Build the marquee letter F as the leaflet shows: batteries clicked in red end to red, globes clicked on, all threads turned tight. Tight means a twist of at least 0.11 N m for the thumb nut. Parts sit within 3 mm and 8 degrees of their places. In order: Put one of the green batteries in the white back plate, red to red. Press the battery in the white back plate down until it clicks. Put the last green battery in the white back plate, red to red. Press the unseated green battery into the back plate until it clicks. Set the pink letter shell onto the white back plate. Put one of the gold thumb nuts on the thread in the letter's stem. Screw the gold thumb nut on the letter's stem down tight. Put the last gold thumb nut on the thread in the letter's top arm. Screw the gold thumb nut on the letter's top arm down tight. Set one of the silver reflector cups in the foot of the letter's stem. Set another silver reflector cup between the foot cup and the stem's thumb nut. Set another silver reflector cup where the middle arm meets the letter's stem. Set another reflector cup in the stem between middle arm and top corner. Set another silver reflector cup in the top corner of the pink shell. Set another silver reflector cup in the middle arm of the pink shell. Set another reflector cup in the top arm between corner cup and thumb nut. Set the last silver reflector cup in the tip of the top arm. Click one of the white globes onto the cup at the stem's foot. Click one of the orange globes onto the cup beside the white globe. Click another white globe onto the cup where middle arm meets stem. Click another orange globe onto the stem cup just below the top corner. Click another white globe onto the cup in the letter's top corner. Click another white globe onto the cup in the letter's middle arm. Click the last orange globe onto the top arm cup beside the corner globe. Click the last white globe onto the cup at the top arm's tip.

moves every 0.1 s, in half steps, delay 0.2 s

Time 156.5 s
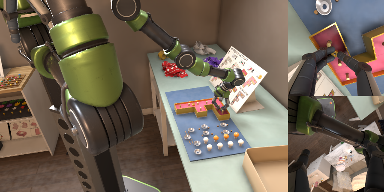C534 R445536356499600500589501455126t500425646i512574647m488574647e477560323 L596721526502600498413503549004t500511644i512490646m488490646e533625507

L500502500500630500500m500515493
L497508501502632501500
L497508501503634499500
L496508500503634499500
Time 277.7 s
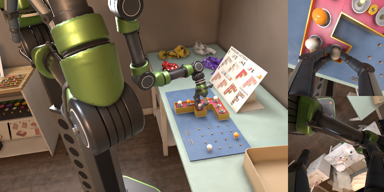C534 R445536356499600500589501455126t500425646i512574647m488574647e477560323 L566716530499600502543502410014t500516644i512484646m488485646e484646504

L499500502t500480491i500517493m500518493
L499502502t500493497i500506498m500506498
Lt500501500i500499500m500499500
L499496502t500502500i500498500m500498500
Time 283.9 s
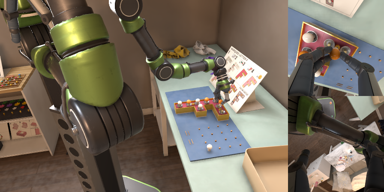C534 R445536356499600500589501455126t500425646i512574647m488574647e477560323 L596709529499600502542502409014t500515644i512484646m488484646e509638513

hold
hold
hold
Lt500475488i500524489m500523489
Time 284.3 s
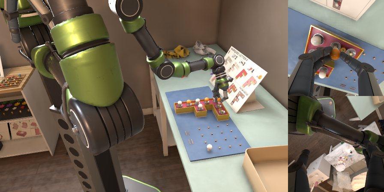C534 R445536356499600500589501455126t500425646i512574647m488574647e477560323 L595709532499600502542502409014t500515644i512484646m488484646e510638514

hold
hold
L498500499
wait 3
L497510501
L497522501
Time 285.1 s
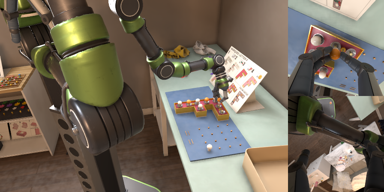C534 R445536356499600500589501455126t500425646i512574647m488574647e477560323 L595709531499600502542502409014t500516644i512484646m488485646e510638514

L497532501
L499536502
L499536502
L497536501
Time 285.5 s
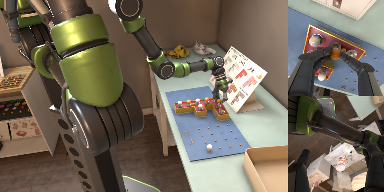C534 R445536356499600500589501455126t500425646i512574647m488574647e477560323 L595713531499600502542502409014t500516644i512484646m488485646e511638514

L497528501
L496522500
L497522501
L498520499t500474486i500522490m500522490
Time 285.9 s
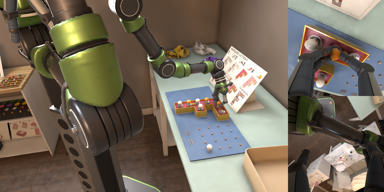C534 R444536356500600500589501455126t500425646i512574647m488574647e477560323 L595717532499600502542502409014t500516644i512484646m488485646e512637515

L497510501
L497500501
L497492501
L497488501
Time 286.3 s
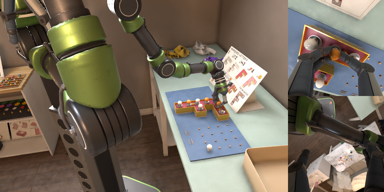C534 R444536355500600500589500455126t500425646i512574647m488574647e478560323 L595717532499600503542503409014t500515643i512483646m488484646e512637515

L497486501
hold
hold
hold
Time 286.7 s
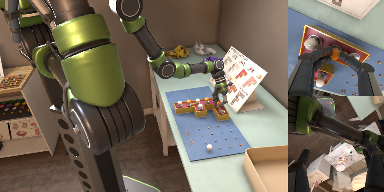C534 R445536356499600500589501455126t500425646i512574647m488574647e477560323 L595716532499600502542503409014t500515643i512483646m488484646e511638514

hold
hold
L500500500t500479490i500519493m500518493
L500504500t500492497i500507498m500507498
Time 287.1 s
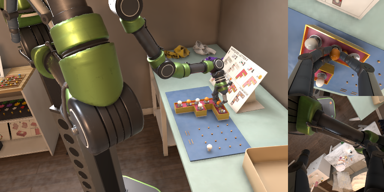C534 R445536356499600500589501455126t500425646i512574647m488574647e477560323 L595715532499600502542502409014t500515643i512483646m488484646e511637514

Lt500501500i500499500m500499500
L498494499t500502500i500498500m500498500
L497472501t500502500i500497500m500497500
L495452497t500502499i500497499m500498499
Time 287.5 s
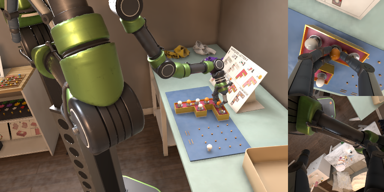C534 R445536356499600500589501455126t500425646i512574647m488574647e477560323 L595716532499600502542502409018t500517644i512482647m488482647e511637514

L486440476
L475440447t500503501i500498500m500497500
L461458406t500503502
L450478377t500504502i500499501
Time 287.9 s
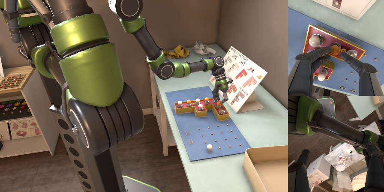C534 R445536356499600500589501455126t500425646i512574647m488574647e477560323 L595709530499600502542502409023t500519643i512479646m488480646e507639512

L442496356
L439504350i500499500
L440508348m500499500
L440510348
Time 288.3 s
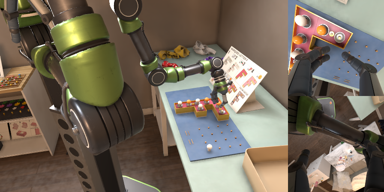C534 R445536356499600500589501455126t500425646i512574647m488574647e477560323 L587705511499600503542503409028t500523645i512477647m488478646e494644503

L439512350
L439514350
L439518350
L441524353498498499500
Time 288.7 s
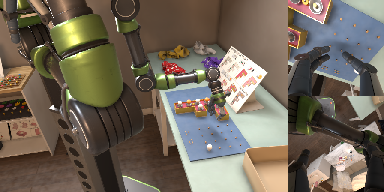C534 R445536356499600500589501455126t500425646i512574647m488574647e477560323 L577707486499600503542503409029t500523645i512477646m488477646e482646499

L444532364
L452536383
L464540415
L478538446
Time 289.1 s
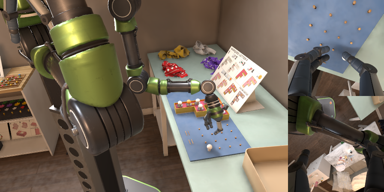C534 R445536356499600500589501455126t500425646i512574647m488574647e477560323 L567711462499600503542503409029t500523645i512477646m488477646e476646498

L489528475
hold
L498504499
hold
